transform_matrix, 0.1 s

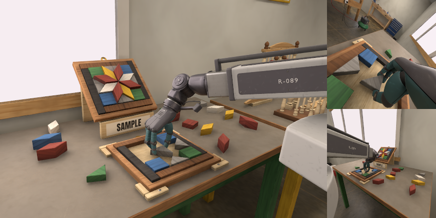R 442 379 874, -3 2 -100, -23 97 2, 31, tips 15 20 122, 25 71 123, 6 62 122, -8 28 65, -17 31 57. Base. Camera -231 677 1281, 85 -39 -34, -40 -91 5
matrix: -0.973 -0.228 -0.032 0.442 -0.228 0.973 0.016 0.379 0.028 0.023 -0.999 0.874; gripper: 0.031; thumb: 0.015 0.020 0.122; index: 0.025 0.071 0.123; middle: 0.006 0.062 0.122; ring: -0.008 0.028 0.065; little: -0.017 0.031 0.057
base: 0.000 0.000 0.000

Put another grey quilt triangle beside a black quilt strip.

matrix: -0.973 -0.228 -0.033 0.442 -0.228 0.973 0.016 0.379 0.028 0.023 -0.999 0.873; gripper: 0.017; thumb: 0.015 0.021 0.122; index: 0.025 0.072 0.123; middle: 0.006 0.061 0.122; ring: -0.008 0.028 0.066; little: -0.016 0.031 0.057
